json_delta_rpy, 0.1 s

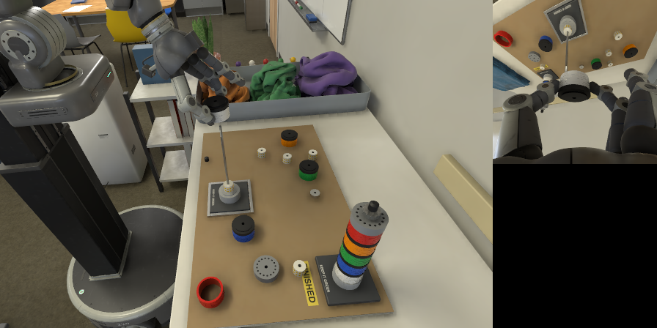R 487 -197 305, 47 -17 -86, 42 91 5, 49, tips 0 -38 176, 30 96 176, 0 34 178, -30 102 174. Base. Camera 520 -766 626, 4 75 -67, 99 -10 -5

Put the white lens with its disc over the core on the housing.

{"arm": {"position": {"x": 0.7, "y": -3.9, "z": -7.7}, "grip": 0.22}}
